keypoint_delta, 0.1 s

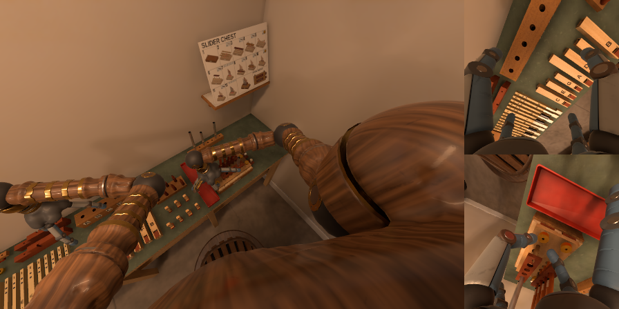R -89 849 380, 27 96 8, -29 0 96, 35, tips 0 -26 179, 145 0 158, 1 29 180, -146 0 157. L -702 736 151, 0 100 0, 91 0 42, 195, tips 0 110 179, 110 0 179, 0 -110 179, -110 0 179. Base. Head -25 56. Camera 1716, 0 83 55, 100 0 0

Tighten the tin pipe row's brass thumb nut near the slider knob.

R500500500502501495498501506t500496500i501500499m499501498r500500500 L500500500 E501500
